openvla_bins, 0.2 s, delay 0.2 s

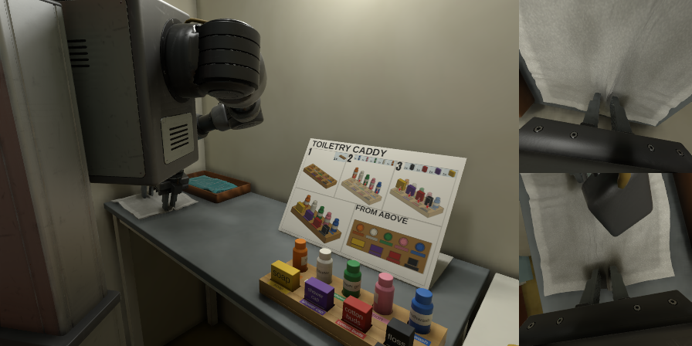R -324 115 1106, -24 84 48, 70 -19 68, 19. L -444 83 1230, -24 84 49, -70 20 -69, 19. Camera 1219, -1 -96 -27

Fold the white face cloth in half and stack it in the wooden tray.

129 128 128 127 128 127 31 128 128 128 129 128 128 31
